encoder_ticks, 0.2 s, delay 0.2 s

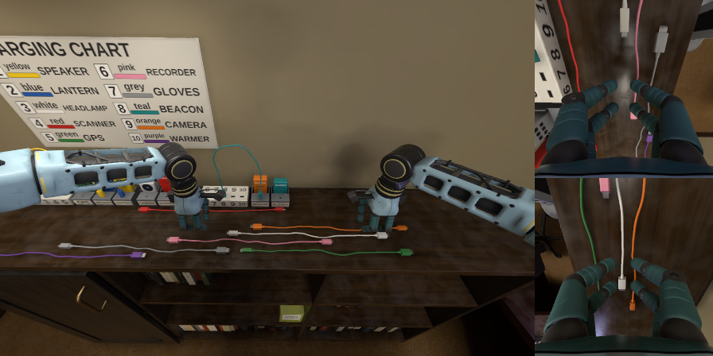R joints 77 58 -86 95 83 -84 36, 497 -284 67, 0 -1 -100, 100 1 0, 17, tips 19 -17 131, 19 17 131, -19 17 131, -19 -17 131. L joints 102 42 -118 95 97 -69 51, 498 207 65, 0 0 -100, -100 0 0, 16, tips 19 16 131, 19 -16 131, -19 -16 131, -19 16 131. Torso joints 872. Base. Head 0 43. Camera 138 12 577, 73 0 -68, 0 -100 1
2927,2703,1067,3124,2988,1098,2462,17,19,-17,131,19,17,131,-19,17,131,-19,-17,131,3210,2522,702,3134,3152,1260,2623,16,19,16,131,19,-16,131,-19,-16,131,-19,16,131,872,0,0,2048,2049,2537

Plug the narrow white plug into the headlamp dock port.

2929,2695,1066,3128,2985,1093,2474,18,19,-17,131,19,17,131,-19,17,131,-19,-18,131,3209,2531,700,3135,3152,1262,2613,15,19,15,131,19,-16,131,-19,-15,131,-19,16,131,872,0,-67,2048,2050,2537
